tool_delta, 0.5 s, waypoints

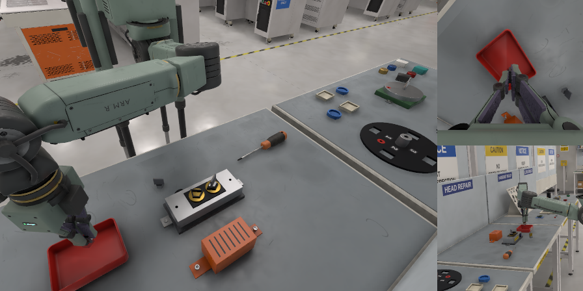R -239 412 197, 1 100 1, 4 -1 100, 3. Base. Camera 499, 3 67 74, 100 -4 0

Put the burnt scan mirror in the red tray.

R504497505501500501497 B500500500
